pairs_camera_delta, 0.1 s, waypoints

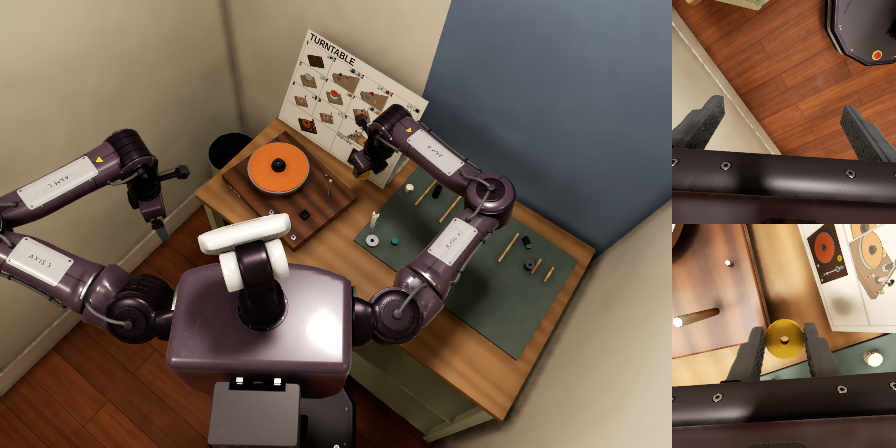R 75 -151 1396, -21 27 94, 81 -49 32, 36. L -431 -21 1234, -6 47 88, 33 84 -42, 110. Base. Camera 1293, 6 -47 -88

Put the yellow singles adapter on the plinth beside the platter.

R: position x=+0 y=+0 z=+0 rotation rx=+0.0 ry=+0.0 rz=-0.1 grip=-9 | base forward=-4 left=-26 turn_left=+8.9
